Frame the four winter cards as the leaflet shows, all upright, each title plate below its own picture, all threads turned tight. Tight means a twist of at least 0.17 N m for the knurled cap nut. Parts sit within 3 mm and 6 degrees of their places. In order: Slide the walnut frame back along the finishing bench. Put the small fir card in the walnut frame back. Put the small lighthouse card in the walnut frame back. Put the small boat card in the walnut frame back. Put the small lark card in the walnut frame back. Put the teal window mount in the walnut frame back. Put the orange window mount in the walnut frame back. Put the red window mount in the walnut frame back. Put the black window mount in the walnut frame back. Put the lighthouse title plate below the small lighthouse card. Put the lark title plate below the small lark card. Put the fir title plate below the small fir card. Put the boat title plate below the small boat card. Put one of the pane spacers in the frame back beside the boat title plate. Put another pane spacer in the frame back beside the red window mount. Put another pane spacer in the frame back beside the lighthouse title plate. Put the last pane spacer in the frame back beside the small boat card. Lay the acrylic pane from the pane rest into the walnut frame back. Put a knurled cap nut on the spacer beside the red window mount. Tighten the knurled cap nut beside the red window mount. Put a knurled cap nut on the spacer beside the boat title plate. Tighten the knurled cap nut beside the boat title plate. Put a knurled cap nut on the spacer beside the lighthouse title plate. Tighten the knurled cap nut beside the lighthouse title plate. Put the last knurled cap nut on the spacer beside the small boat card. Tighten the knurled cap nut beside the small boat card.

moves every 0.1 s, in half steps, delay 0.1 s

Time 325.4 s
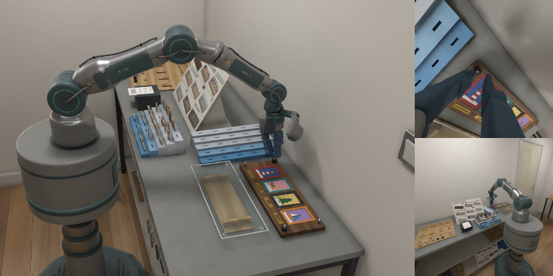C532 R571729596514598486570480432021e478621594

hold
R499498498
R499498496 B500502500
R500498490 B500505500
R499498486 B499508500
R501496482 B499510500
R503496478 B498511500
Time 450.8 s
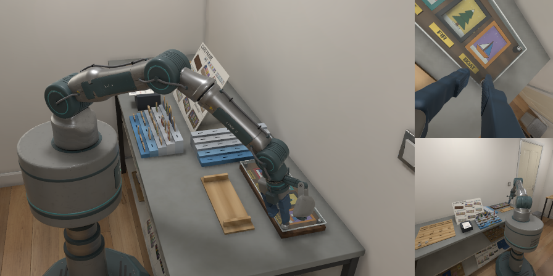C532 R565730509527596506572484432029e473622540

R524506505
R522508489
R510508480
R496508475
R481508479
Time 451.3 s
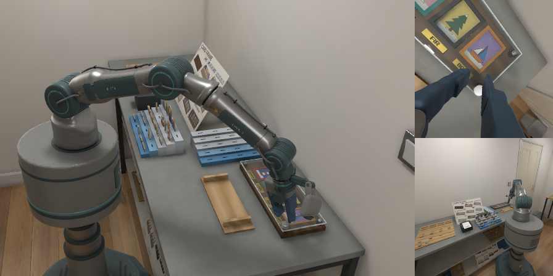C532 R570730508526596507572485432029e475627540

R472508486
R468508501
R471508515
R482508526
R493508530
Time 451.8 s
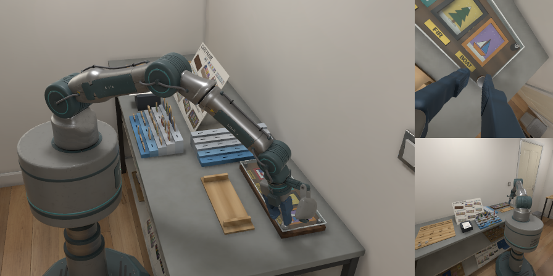C532 R566730506527596506572484432029e472623539

R508506527
R519506518
R525506503
R522508489
R509508478
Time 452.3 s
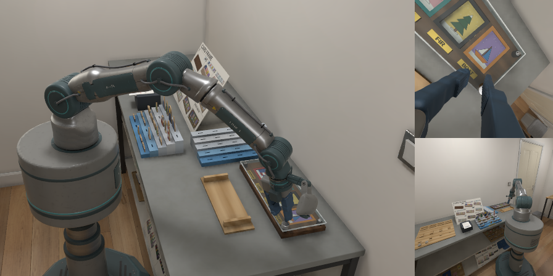C532 R569730510526596507572485432029e474626540

R496508475
R481506479
R472508486
R468508501
R471508515
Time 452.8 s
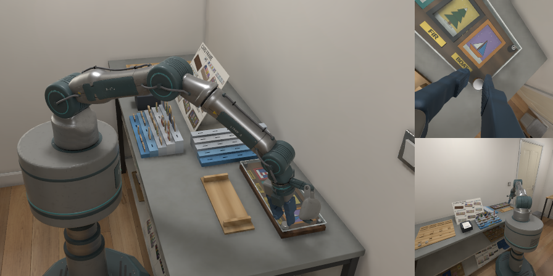C532 R568730506527596507572485432029e473626538

R482508526
R493508530
R508506527
R519506518
R525506503
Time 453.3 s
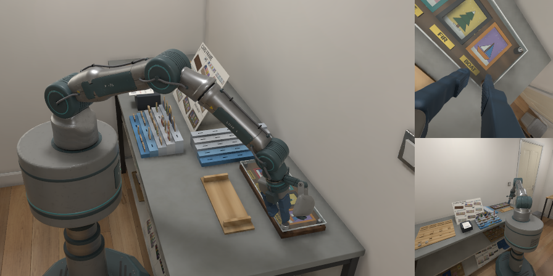C532 R566730509526596506572485432029e473622540

R523508490
R510508480
R498508474
R483508478
R471508485
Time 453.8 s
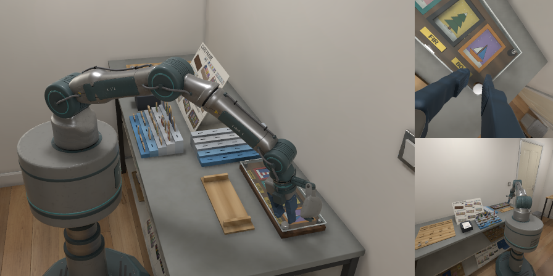C532 R570730508526596507572486432029e474628539

R467508500
R468508511
R484508522
R497508525
R501508522
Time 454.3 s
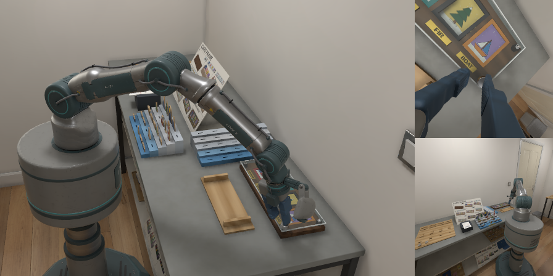C532 R565730507527596506572484432029e472622539

R501508514
hold
hold
hold
R498498504500500503500
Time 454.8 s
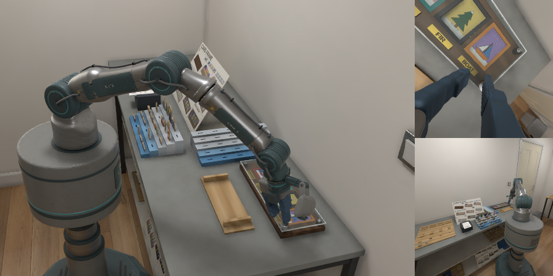C532 R566730509526596506572485432029e473623540

R500490500496500505500
R505490486488502511500
R508494474482504516500
R507500470479504519500
R505502474481504517500
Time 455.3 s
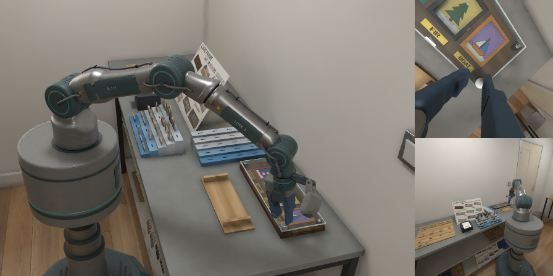C532 R567729505518598498572485432029e475626541

R501508484488504511500
R499516496494502505500
R497518500
R498512501
hold
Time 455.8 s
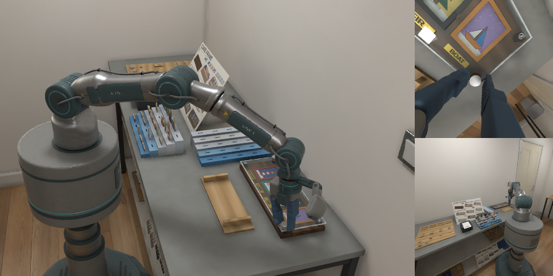C532 R568733502511599490572485432029e478635542

hold
hold
R500496507500460500500
R502498513500422500500
R504498515500400500500
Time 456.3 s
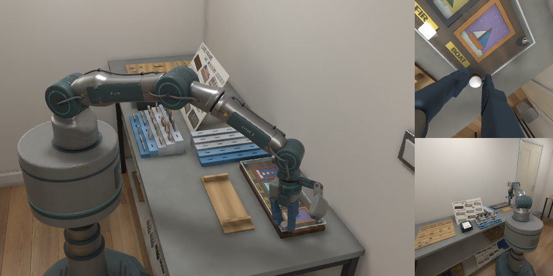C532 R569734503512599492582485445029e478635542

R501498514502400499500
R498498514502400499500
R492500513502406499471
R493500510502438499500
R494500505502474499500
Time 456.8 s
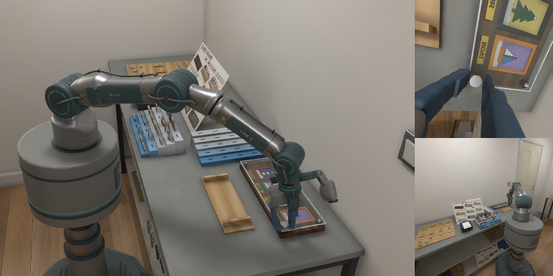C532 R569734506514599503596486525029e478636540

hold
hold
hold
R500500503500508500500
R500500497500546500500
R500502493500586500500
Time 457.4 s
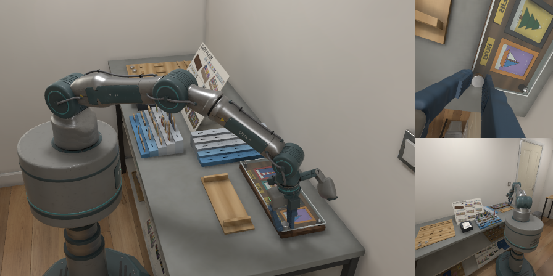C532 R568734506514599504595485529024e478636539

R498502491500610500500
R496502491500616503500
R493502490501616504500
R491502492501616502500
R488502491501616502500
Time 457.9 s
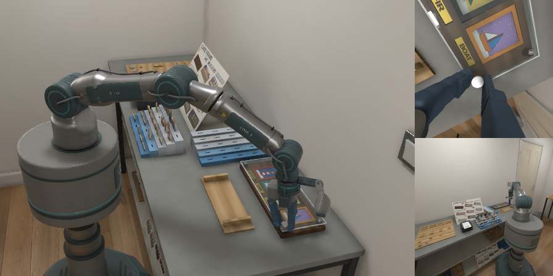C532 R568734503513599492584485447024e478634542

R485502494501616502500
R484502495500616503500
R483502498498610501500
R486502501500574500500
hold
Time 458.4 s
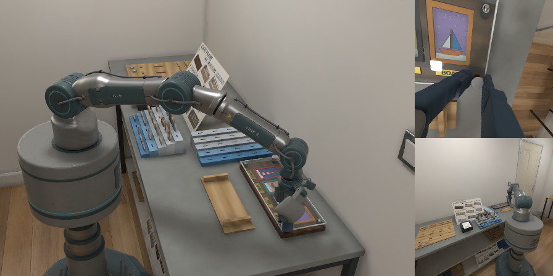C532 R566734502501599486504486401024e481641544

R492502503500508500500
hold
R494502502
hold
hold
R494502502501502502510
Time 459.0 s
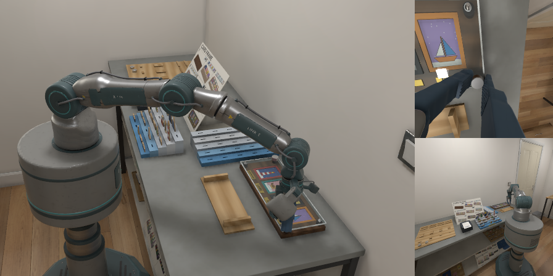C532 R566734501499599485490485402023e481642544

R494502502501502502506
hold
hold
R498500501500476500500
R503496500500434500500
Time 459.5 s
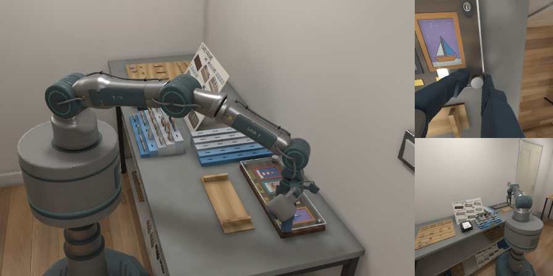C532 R565734501499599486491486401029e481642543

R506494501499402498500
R508494504499388498500
R510494507499386498500
R511496512499388498500
R508496514500388497500
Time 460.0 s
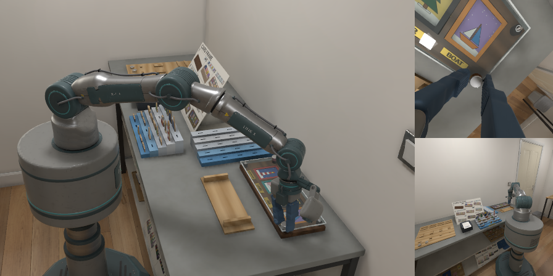C532 R568734502510599489569485429029e479636543

R504496515502388499500
R499496516502386499500
R496502518502386499500
R492502513500410497471
R495500506502454499500
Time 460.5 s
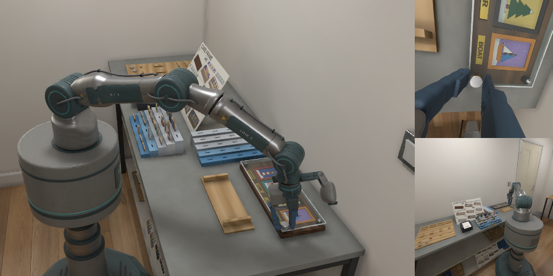C532 R569734506514599503596485524027e478636540

hold
R498500504500500500500
R500500500500524500500
R499500496500566500500
R498502491500600500500
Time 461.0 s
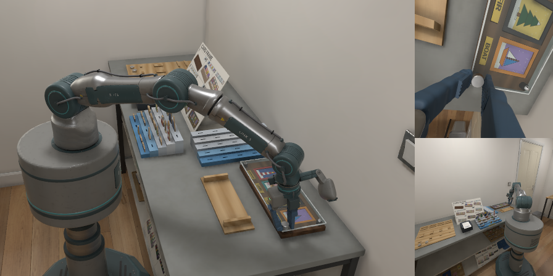C532 R569734505515599503597485520024e478636539

R497502490498614501500
R494502489498616501500
R492502489501616502500
R490502490501616502500
R486502491501616502500
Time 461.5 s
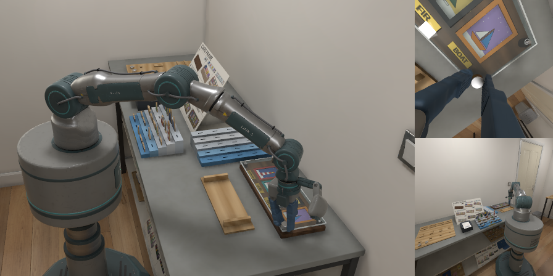C532 R568734503511599490572485432024e478635542

R484502495498616501500
R482502496498616501500
R484502499498592501500
R488502501500550500500
hold
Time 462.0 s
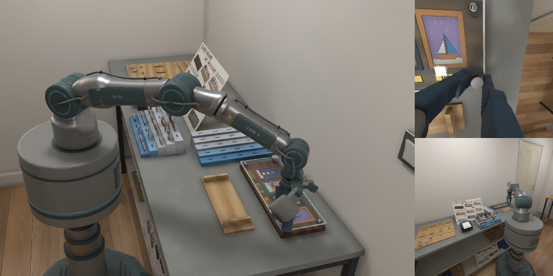C532 R565734501499599485493485401024e481641544

R494502502500504500500
hold
hold
R494502502501502502510
R494502502501502502505
hold
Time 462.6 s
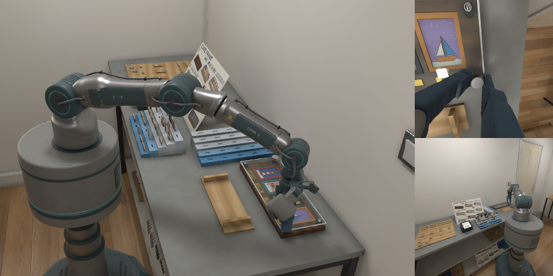C532 R565734501499599485490485402024e481642544

R496504505500500500500
R497502502498492501500
R503498500500456500500
R506496501499416498500
R507494502499392498500
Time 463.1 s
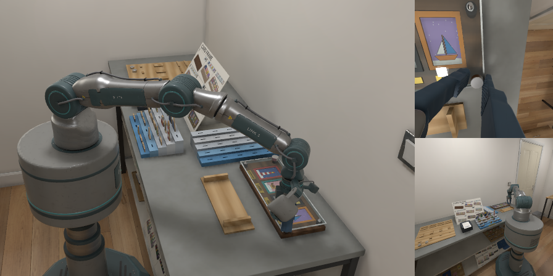C532 R566734501500599486500486401029e481642543

R508494507499386498500
R510494510499386498500
R510494513499386498500
R507496515500386497500
R504496515502388499500
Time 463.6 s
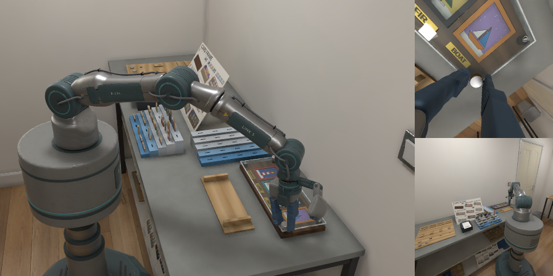C532 R569734503512599492582486444029e478635542

R499500516502388499500
R494502515502394499471
R493502510500430497500
hold
hold
